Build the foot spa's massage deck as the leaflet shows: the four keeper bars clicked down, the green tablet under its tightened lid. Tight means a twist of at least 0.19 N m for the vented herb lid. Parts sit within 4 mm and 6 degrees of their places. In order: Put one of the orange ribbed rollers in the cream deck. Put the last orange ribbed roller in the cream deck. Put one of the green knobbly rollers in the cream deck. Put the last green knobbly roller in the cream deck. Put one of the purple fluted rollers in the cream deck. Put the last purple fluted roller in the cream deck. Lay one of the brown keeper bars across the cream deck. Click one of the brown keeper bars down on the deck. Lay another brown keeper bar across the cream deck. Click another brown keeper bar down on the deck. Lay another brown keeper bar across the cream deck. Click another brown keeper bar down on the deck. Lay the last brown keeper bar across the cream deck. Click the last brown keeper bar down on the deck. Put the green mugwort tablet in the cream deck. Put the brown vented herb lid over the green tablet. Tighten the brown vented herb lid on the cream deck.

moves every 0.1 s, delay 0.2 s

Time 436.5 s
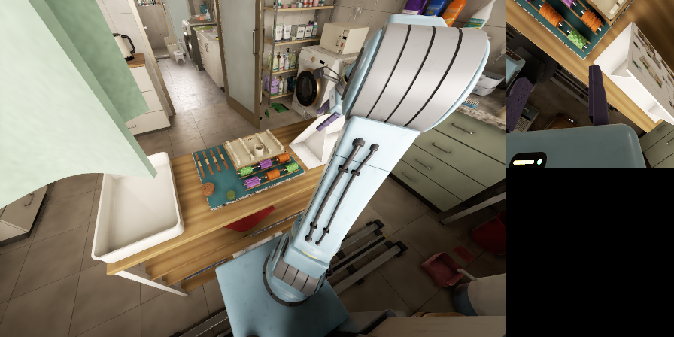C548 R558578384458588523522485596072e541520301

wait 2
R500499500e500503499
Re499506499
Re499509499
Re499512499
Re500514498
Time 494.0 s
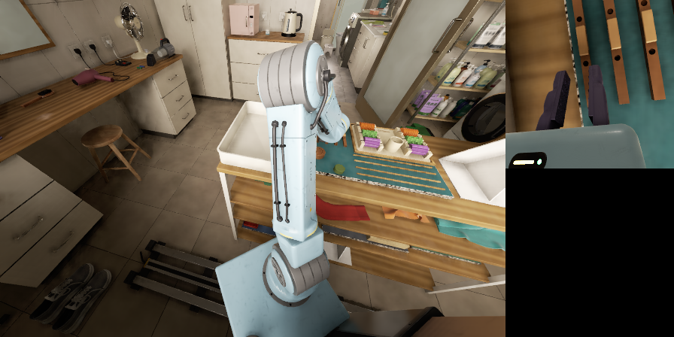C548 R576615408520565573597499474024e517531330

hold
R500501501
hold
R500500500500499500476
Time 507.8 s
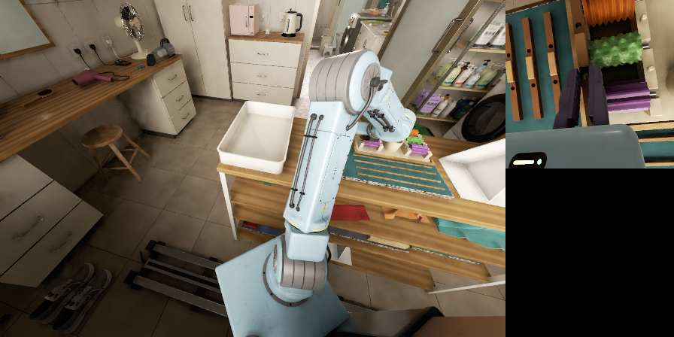C548 R618607398520565573597500474010e542533334

R500508501
R500500501500500500500
R500501501499500500500
R500501501499500500500
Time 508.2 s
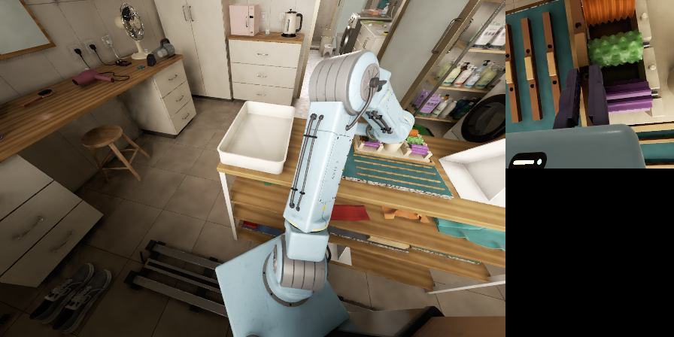C548 R618608398520565574597500474010e542533333

R500501500
hold
hold
R500500501
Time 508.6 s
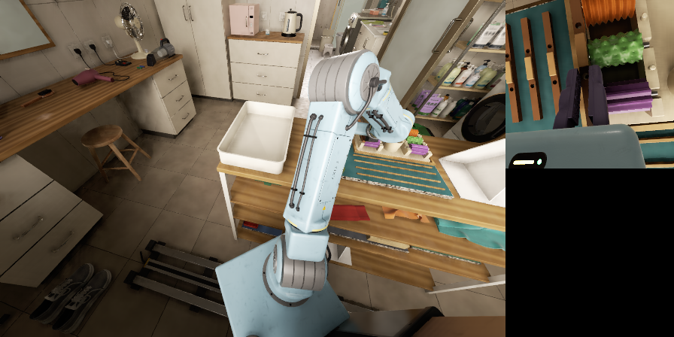C548 R618608398520565573597500474010e542533333

R500499501
R500497501
R500496500
hold
R500499500
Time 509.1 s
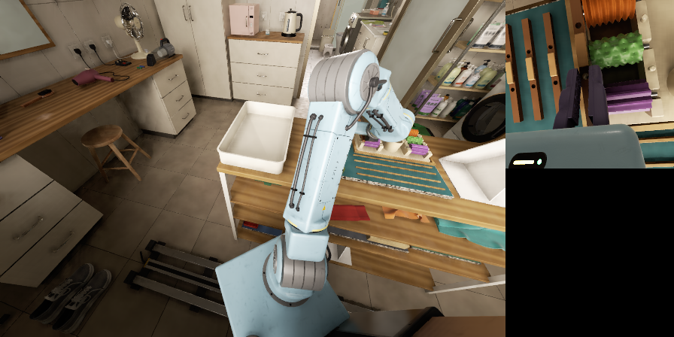C548 R618607398520565573597500474010e542533333

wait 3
R500500500500501500500
R500503500
R500505500
R501506500
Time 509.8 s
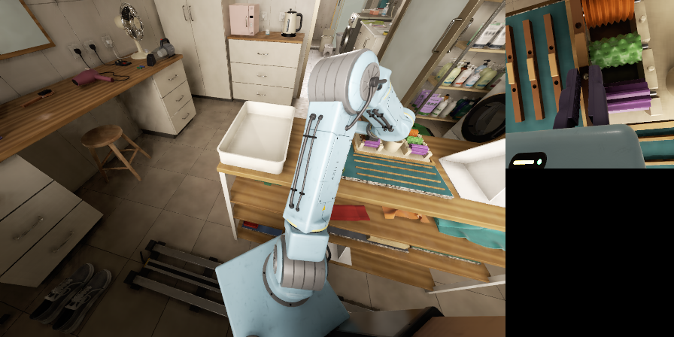C548 R617607398521565573596500473010e542533333

R501506500
R500508500
R500500501500500500500
hold
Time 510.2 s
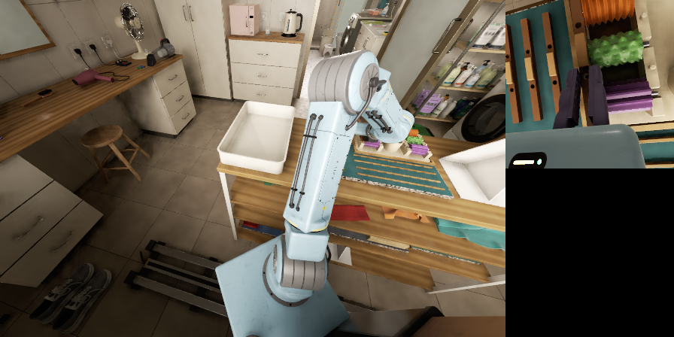C548 R618608398521564574596500473010e542533334

R500500501
hold
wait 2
R500500501499500500500
hold
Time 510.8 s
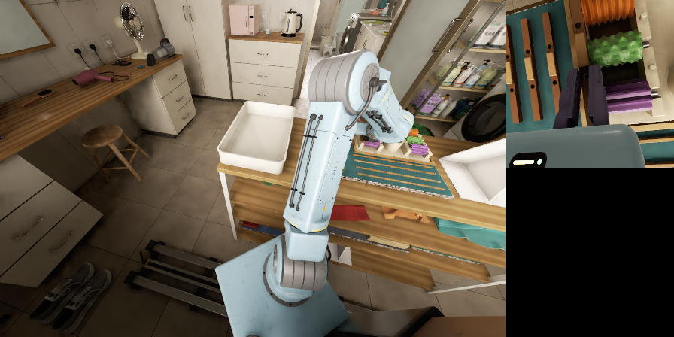C548 R618608398520565573596500473010e542533333

R500498501
R500496501
hold
hold
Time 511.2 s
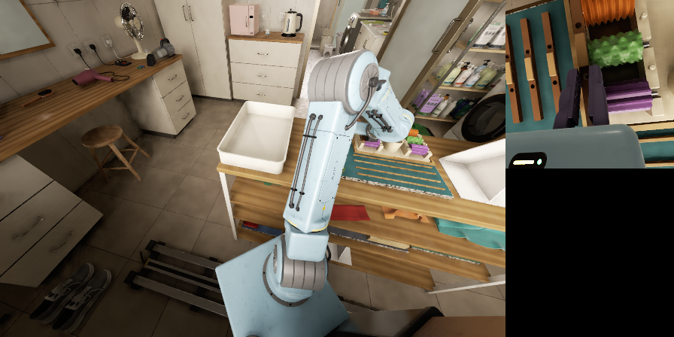C548 R618607398520565573596500473010e541533333

hold
R501501499
R501503499500499499500
R500505500
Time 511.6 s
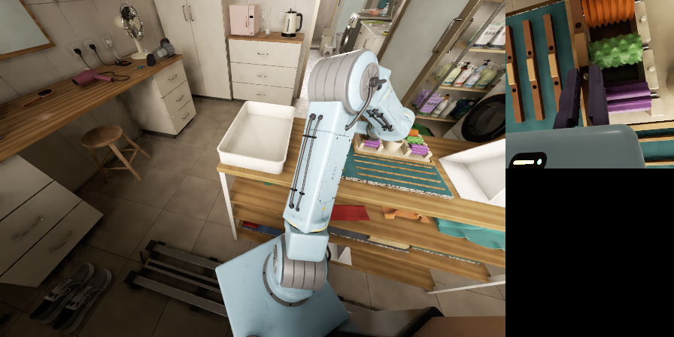C548 R618607398521565573596500473010e542533333

R500505500
R500506500
R500508501
R500510501
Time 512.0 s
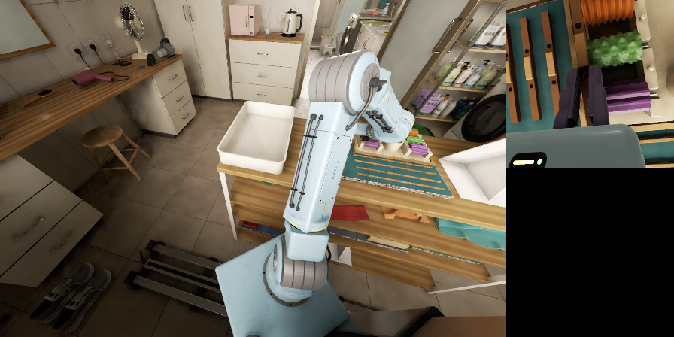C548 R618608398520565573597499474010e542533334

R500500500
R500500501
hold
hold
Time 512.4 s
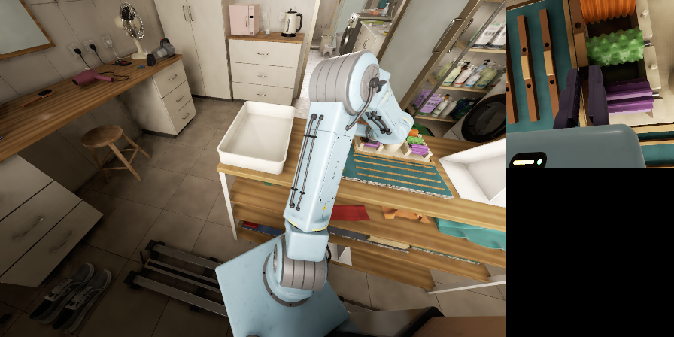C548 R618609398520565573597499474010e542534334

hold
hold
R500500501500500500511
hold
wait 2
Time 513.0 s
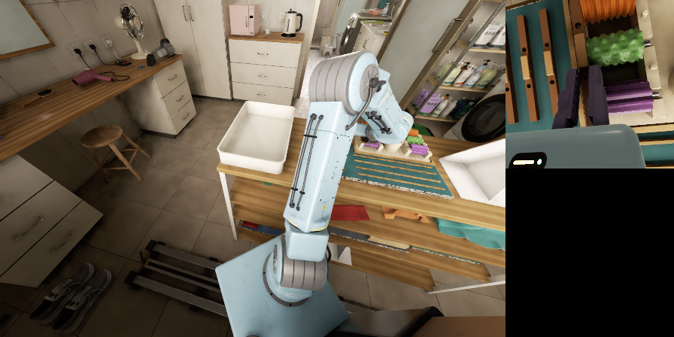C548 R618609398520565573597499474020e542534334

hold
R501500500
R502499499
R503499499
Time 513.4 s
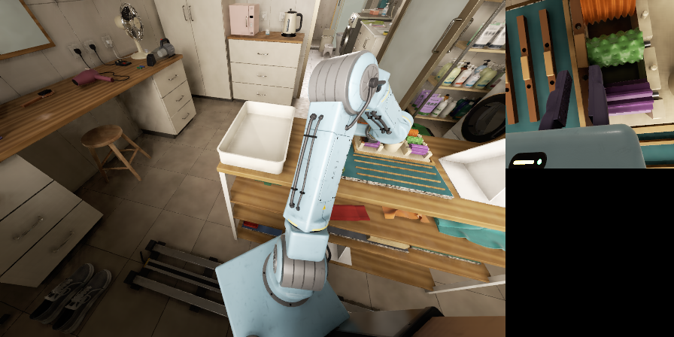C548 R618609398520565573597499474021e542534334

hold
hold
hold
R499500500501500501500
R498500501501500501479
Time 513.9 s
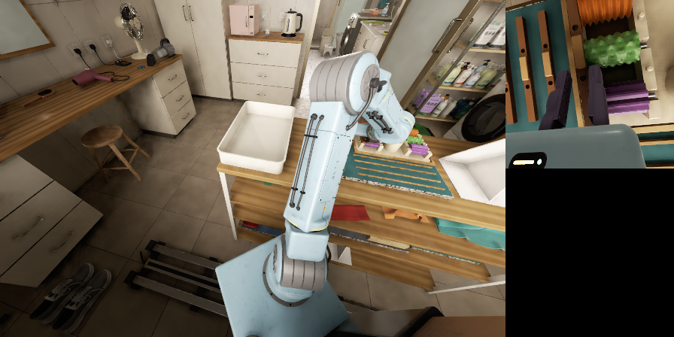C548 R619609398520565573597499474021e543534334

R498500501
hold
hold
hold
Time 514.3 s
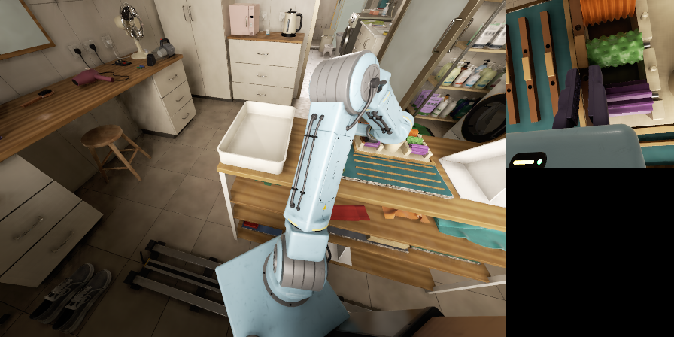C548 R618609398520565574597500474010e543534334

hold
R500501500
R500503500
R500506500
R500508500
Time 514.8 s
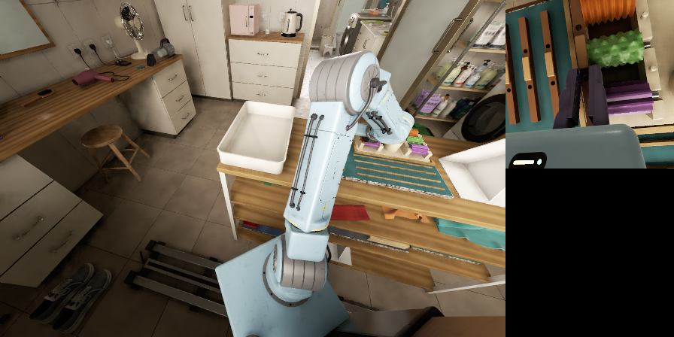C548 R618609398520564574597500474010e543534334

R500510500
R499513500
R499515500
R500501501500500500500
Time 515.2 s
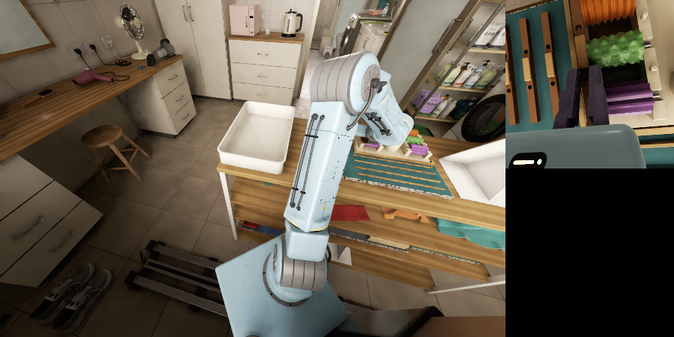C548 R618609398520563575597500474011e543534335

R500500500498500500500
hold
hold
hold
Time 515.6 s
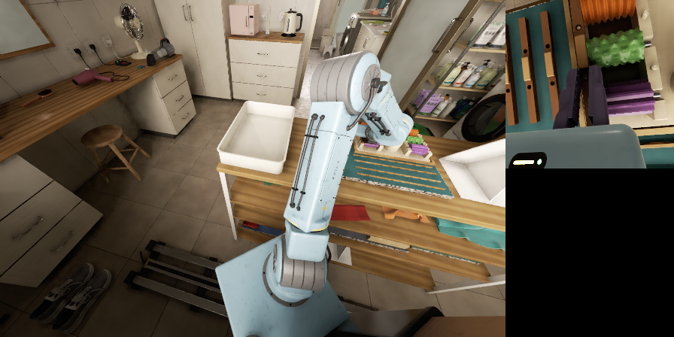C548 R618609398520563575597500474010e543534334

hold
R500500500498500501500
R500499500
R500499500499500500500
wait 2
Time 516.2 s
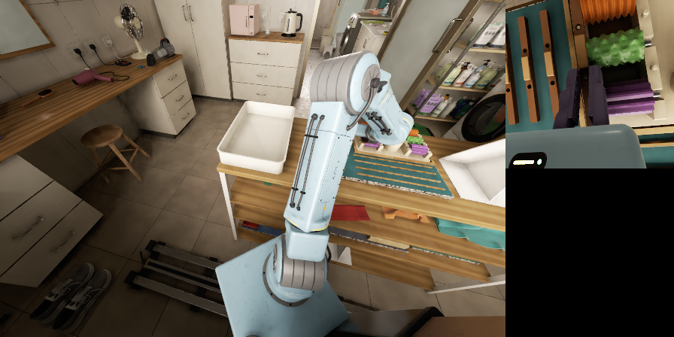C548 R618609398520565574597500474010e543534334

hold
hold
R499498500
hold
hold
R499498500
R499497500
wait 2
